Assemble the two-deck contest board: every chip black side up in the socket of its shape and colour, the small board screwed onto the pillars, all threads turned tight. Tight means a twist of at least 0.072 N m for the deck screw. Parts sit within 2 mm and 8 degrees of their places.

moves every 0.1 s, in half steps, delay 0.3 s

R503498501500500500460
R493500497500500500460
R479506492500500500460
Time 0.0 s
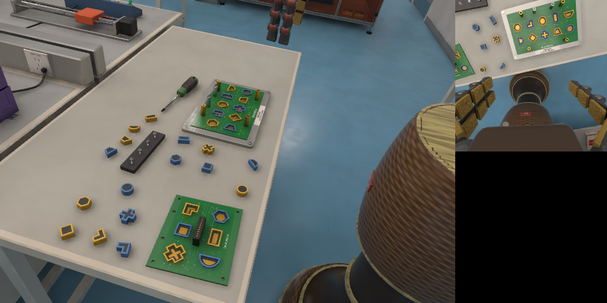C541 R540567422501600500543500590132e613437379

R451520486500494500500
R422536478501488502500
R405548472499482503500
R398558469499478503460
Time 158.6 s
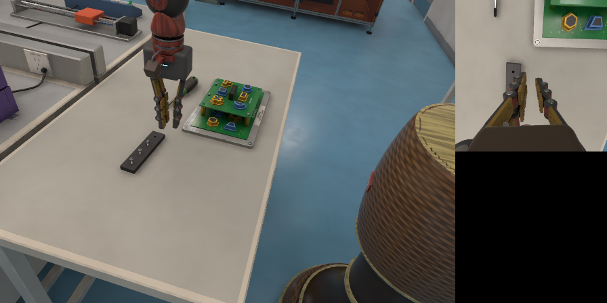C541 R473620400502600500597498477017e552483383

R493514497
R501502502
hold
hold
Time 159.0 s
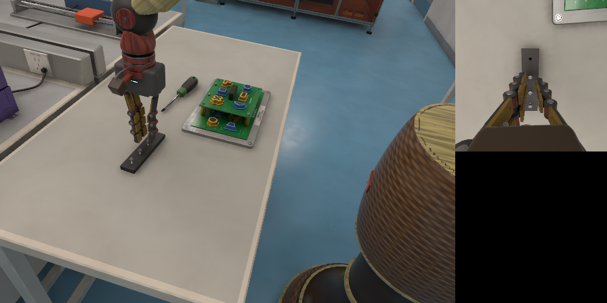C541 R464627396502600500596499472017e546492381

R503506501
R503514501
R504514502
R503506501
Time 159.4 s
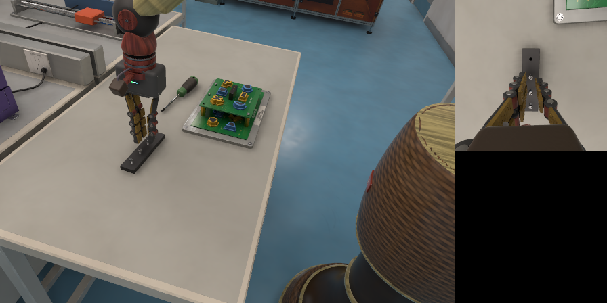C541 R464627396501600500596499472017e546492381

R503500501
hold
hold
hold
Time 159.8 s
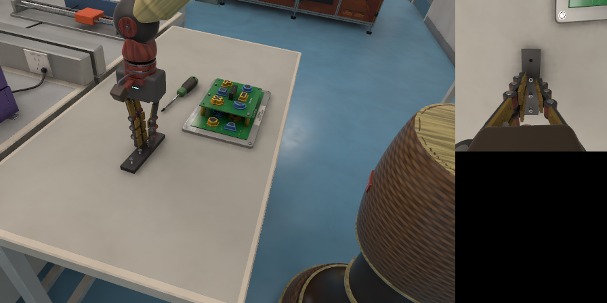C541 R464630396501600500596499472017e545494381

R503496501500500500490
hold
hold
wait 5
R504484502498500501497
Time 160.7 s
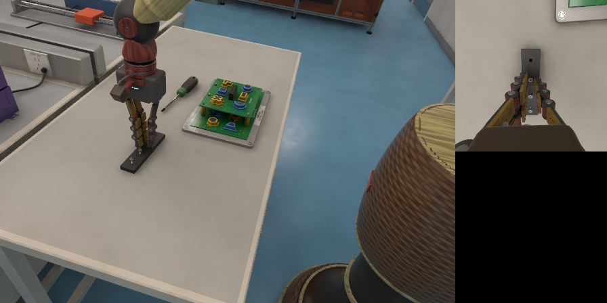C541 R464630396501600500596499472008e545494381

R504464502
R514444522500506500500
R533436557500516500500
R552440590500528500500
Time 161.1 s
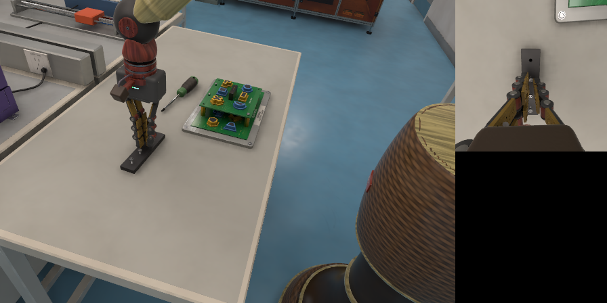C541 R464628396501600499596499472008e546492381

R562454610500540500500
R563468616499546498500
R564478618499546498500
R566484617502546499500
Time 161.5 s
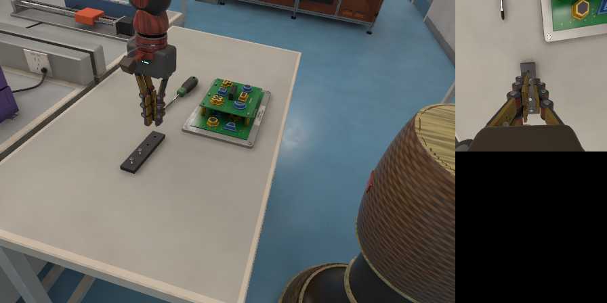C541 R472616409500600500591500458008e554482389

R566486617502548499500
R569490617502548499500
R567494618502546499500
R566500617502542499500
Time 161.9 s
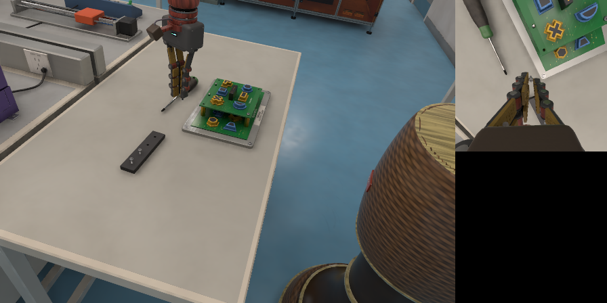C541 R485613434500600499572499430008e562478401

R562506614502538499500
R552512595502530499500
R537518562500516500500
R519516531
